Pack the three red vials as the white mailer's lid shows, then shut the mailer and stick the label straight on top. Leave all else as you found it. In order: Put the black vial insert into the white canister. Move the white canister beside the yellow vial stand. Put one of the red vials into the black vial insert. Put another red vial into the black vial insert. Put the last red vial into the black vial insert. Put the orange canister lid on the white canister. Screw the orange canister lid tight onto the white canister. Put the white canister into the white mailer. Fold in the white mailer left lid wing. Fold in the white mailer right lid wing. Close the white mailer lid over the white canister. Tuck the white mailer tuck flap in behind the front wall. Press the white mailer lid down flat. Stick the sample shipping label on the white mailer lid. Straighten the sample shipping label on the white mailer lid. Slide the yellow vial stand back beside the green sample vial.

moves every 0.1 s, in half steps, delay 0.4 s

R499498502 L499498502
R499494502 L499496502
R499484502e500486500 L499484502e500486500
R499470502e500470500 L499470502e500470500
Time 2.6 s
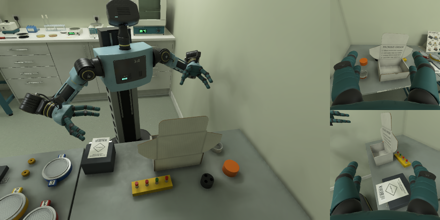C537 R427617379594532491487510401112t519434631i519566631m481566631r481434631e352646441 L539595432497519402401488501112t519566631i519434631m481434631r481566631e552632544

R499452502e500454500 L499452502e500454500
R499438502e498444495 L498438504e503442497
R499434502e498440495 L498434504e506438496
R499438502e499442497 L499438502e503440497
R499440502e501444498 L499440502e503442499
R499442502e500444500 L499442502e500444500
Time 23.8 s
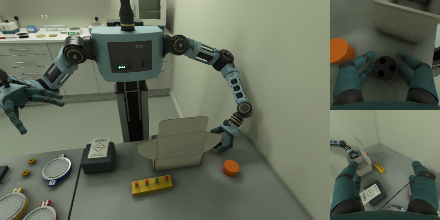C537 R406585353587532463458510410112t519434631i519566631m481566631r481434631e354613434 L568661393441571461444500583047t519532631i519469631m481465631r481536631e581585479

L491462505504512498500m500507499r500493499
L475448507508528499500m500508499r500493499
L458428511512542497500
L434408510512550497500m500509499r500492499
L412396510510550497500
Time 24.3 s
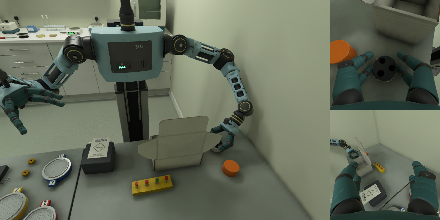C537 R406585353587532463458510410112t519434631i519566631m481566631r481434631e354613434 L568658393441571462445500584049t519533631i519468631m481464632r481534631e581584479

L391398505506542499500m500510498
L375406501502530500500r500491498e504488484
L362418495m500511498
L354432490496504503500r500490498
L348446488493494505500r500489499
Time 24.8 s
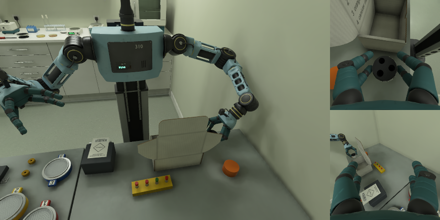C537 R406585353587532463458510410112t519434631i519566631m481566631r481434631e354613434 L557642395435574485471494595049t519533631i519468631m481465631r481534631e582581477

L343458485493484507500m500511499
L339472481493476507500r500488499
L339486479493468507500
L340500477493460505500m500512498
L340514477493454505500r500487498
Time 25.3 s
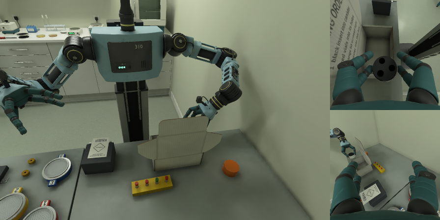C537 R406585353587532463458510410112t519434631i519566631m481566631r481434631e354613434 L529628393434574489478495597049t519533631i519468631m481466631r481535631e583580474

L342528477496446503500m500513498
L346544477496440503500
L358558479498432504500m500513498r500486498
L371570480498428502500m500514498
L393578483498424502500
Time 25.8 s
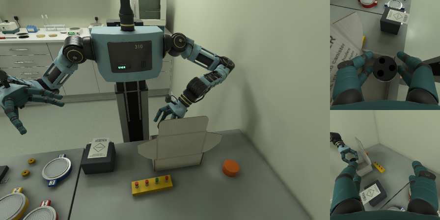C537 R406585353587532463458510410112t519434631i519566631m481566631r481434631e354613434 L497628387438573470455498589049t519533631i519468631m481466631r481535631e579590465

L415584488496424502500r500485497
L440588493496432502500m500515498
L462586499496448500500r500484497e408560527
L478578501496466500500e443536523
L490566503r500484497e470518517
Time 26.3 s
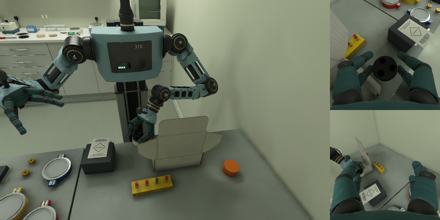C537 R406585353587532463458510410112t519434631i519566631m481566631r481434631e354613434 L471642382459572445419499559049t519533631i519467631m481466631r481535631e560614453

L496548503498492500500m500516497
L500530504m500517497r500483497
L500514504
hold
hold
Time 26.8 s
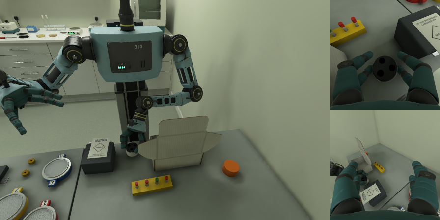C537 R406585353587532463458510410112t519434631i519566631m481566631r481434631e354613434 L465658380477571433405500533049t519533631i519468631m481466631r481534631e542627458

Lm500518497r500482496
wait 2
Lm500519496r500481496
hold
L502500502
Lm500520496
Lr500480496
hold
L502498502m500521496
hold
Lr500479496
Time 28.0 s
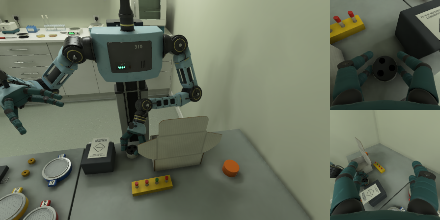C537 R406585353587532463458510410112t519434631i519566631m481566631r481434631e354613434 L465661381478571433405500532049t519533631i519468631m481466631r481534631e541627459

hold
R505494505502500496500 Lm500522495
R515482508508498485500e500498500
R531466514520496468500e498498500 Lr500478495
R544446519532494450500e498498502
R551426524549492431500e498498500 Lm500523495
R553404527569486414500e498498502 Lr500477495
R545386526589480398500e498496500
R532374518613470385500e498496500
R510372503634460375500e498498502
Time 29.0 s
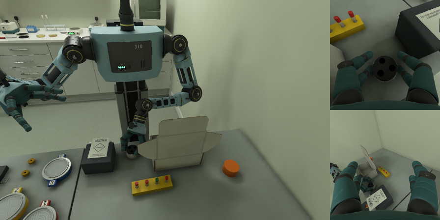C537 R410581355592523467462524411112t519434631i519566631m481566631r481434631e353613434 L465661381478571433405500532049t519533631i519468631m481466631r481534631e542627459

R486382480655446368500e498498502 Lm500524494r500476494
R466406452672434364500e498498502
R453442420686420359500e498498502
R455492392699410355500e498498504 Lr500475494
R467550375705402352500e498498504 Lm500525494
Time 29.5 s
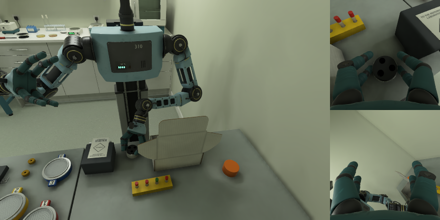C537 R418557359594472479513583446112t519434631i519566631m481566631r481434631e352612434 L465661381478571433405500532049t519533631i519467631m481466631r481534631e542627459

R491608376709400350500
R521658392709402352500
R552688424709408356500 Lr500474494
R571700460704418361500
R585692500697428373500
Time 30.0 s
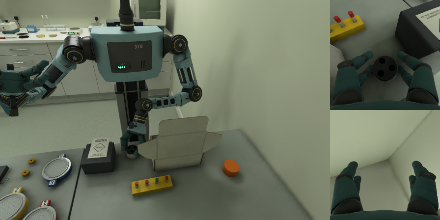C537 R409546342558435452573517566112t519434631i519566631m481566631r481434631e351611434 L465661381478571433405500532049t519533631i519468631m481466631r481534631e541627459

R586672535687440386500 Lm500526493r500474493
R583644560673450402500e489486495 Lr500473493
R575612576655460418500e491488493
R565584580635468434500e489486493
R553558575611474449500 Lm500527493
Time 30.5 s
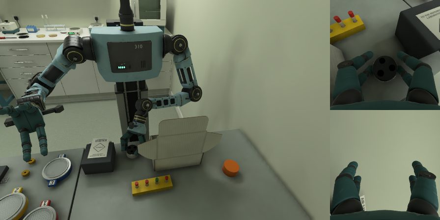C537 R418582325556482419480402507112t519434631i519566631m481566631r481434631e350609435 L465661381478571433405500532049t519533631i519468631m481466631r481534631e541627459

R539538563585480464500
R527522546557486477500 Lr500472493
R515510528532492488500
hold
Lr500472492
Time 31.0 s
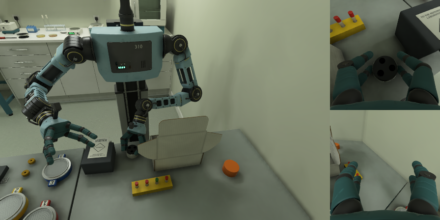C537 R433607339579521442448473419112t519434631i519566631m481566631r481434631e348607434 L465661381478571433405500532049t519533631i519468631m481466631r481534631e541627459

Lm500528492r500471492
hold
hold
hold
Lm500529492
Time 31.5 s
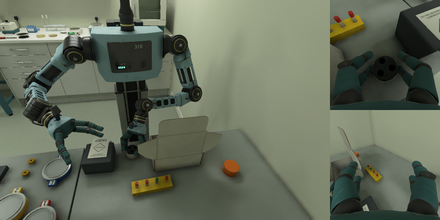C537 R436610345585526454452500412112t519434631i519566631m481566631r481434631e348607434 L465661381478571433405500532049t519533631i519468631m481466631r481534631e541627459

R502498504
R503496504 Lr500470491
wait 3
Lt500503500i500497500m500527492r500472492
Lt500511500i500488500m500518496r500481496
Li500489500m500516497r500483496
Lm500515497r500484497
Lt500503500m500513498r500486497
Lm500511498r500488498
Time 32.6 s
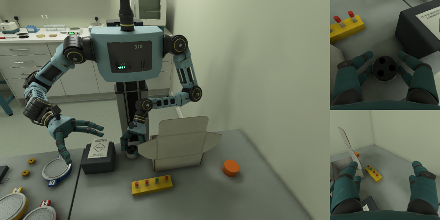C537 R436610345585526454452500412112t519434631i519566631m481566631r481434631e348607434 L465661381478571433405500532052t519534631i519466631m481466631r481534631e541627459

Lm500509499r500490498
Lm500508499r500492499
Lm500506499r500494499
Lm500504499r500495499
Lm500503500r500497500
Lm500501500r500499500
Lm500499500r500501500
Lm500498500r500502500
Lm500497500r500503500
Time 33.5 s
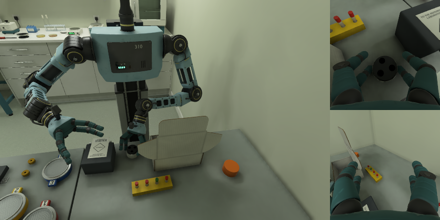C537 R436610345585526454452500412112t519434631i519566631m481566631r481434631e348607434 L465661381478571433405500532071t519544631i519457631m481465631r481535631e541627459

Lm500495500r500505500
Lm500494500r500507500
Lm500495500
Rt500502500i500498500m500498500r500502500
R508506501500500502500t500512500i500488500m500488500r500512500 L502490502m500498500r500502500
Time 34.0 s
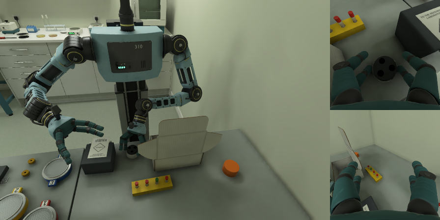C537 R436610345585526454452500412112t519434631i519566631m481566631r481434631e348607434 L465661381478571433405500532071t519544631i519457631m481462631r481537631e541627459

R517516496501498506500t500512500 L502478502
R536536486503498512500t500511500i500489500m500489500r500511500 L502458502
R555556478506498517500t500511499i500490499m500490499r500511499 L502440502
R572570472510500521500t500511500i500489500m500489500r500511500 L506434501506498501500e501494476
R582578470513502524500t500511500i500489500m500489500r500511500 L512438499514496502500
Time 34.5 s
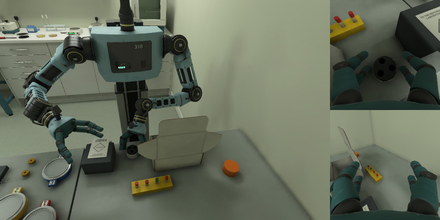C537 R437610345585526454452500412102t519441632i519560632m481560632r481440632e348607434 L465660381478571433405500532071t519544631i519457631m481457631r481543631e542627459

R588580472517502526500t500512500i500488500m500488500r500512500 L532436498530492502500
R592582475519504524500t500512500i500489500m500489500r500511500 L555426497544490501500
R593582481519506522500t500512500i500489500m500489500r500511500 L585422494550488500500
R596580487517506522500t500512500i500488500m500488500r500512500 L614426494550486500500e522470452
R597578498514508520500t500511500i500488500m500488500r500512500 L637444496542486499500e547468479
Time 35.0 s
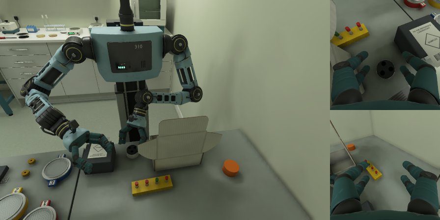C537 R449623340581539456453499412069t519458631i519544631m481544631r481456631e352608422 L466649381478574436405499531071t519544631i519457631m481456631r481544631e542626456

R598574506510510519500t500505500i500488500m500488500r500512500 L651460502532488500500e566468506
R585562512506510517500t500504500i500494500m500494500r500506500 L658476511520492500500
R567546514502510514500i500498499m500498499r500502499 L661486517512494501500
R541526511t500508498i500490497m500490497r500510497 L662492524504498500500
Rt500501500i500498500m500498500r500502500 L660494529498500500500
